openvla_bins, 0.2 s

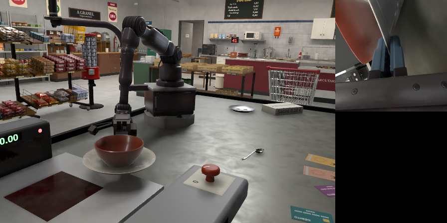R -143 107 844, 10 62 -78, -8 79 61, 4. Camera 360, 3 -97 -25

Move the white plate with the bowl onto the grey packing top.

158 125 142 129 101 121 0
